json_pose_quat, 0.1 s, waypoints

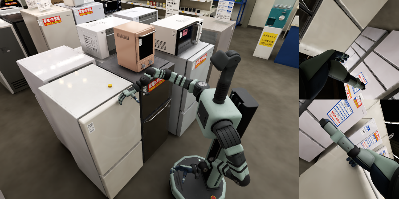R 612 -148 1126, 40 19 -90, 81 39 44, 46, tips 104 9 31, 18 68 105, 4 68 105, -8 64 102. L 298 199 738, 74 67 -1, -67 74 -2, 81, tips 13 10 103, 18 -89 104, 4 -88 105, -11 -89 102. Camera 531 738 1870, -7 -77 -63, -99 10 0
{"right": {"position": [0.612, -0.148, 1.126], "rotation": [0.123, 0.518, 0.825, 0.190], "gripper": 0.046, "thumb": [0.104, 0.009, 0.031], "index": [0.018, 0.068, 0.105], "middle": [0.004, 0.068, 0.105], "ring": [-0.008, 0.064, 0.102]}, "left": {"position": [0.298, 0.199, 0.738], "rotation": [0.658, -0.261, 0.661, 0.248], "gripper": 0.081, "thumb": [0.013, 0.010, 0.103], "index": [0.018, -0.089, 0.104], "middle": [0.004, -0.088, 0.105], "ring": [-0.011, -0.089, 0.102]}}

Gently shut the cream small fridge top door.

{"right": {"position": [0.616, -0.154, 1.125], "rotation": [0.121, 0.524, 0.822, 0.189], "gripper": 0.045, "index": [0.018, 0.067, 0.105], "middle": [0.004, 0.067, 0.105], "ring": [-0.012, 0.068, 0.102]}, "left": {"position": [0.299, 0.198, 0.738], "rotation": [0.659, -0.259, 0.660, 0.249], "thumb": [0.013, 0.011, 0.103], "index": [0.018, -0.089, 0.105], "ring": [-0.011, -0.090, 0.102]}}
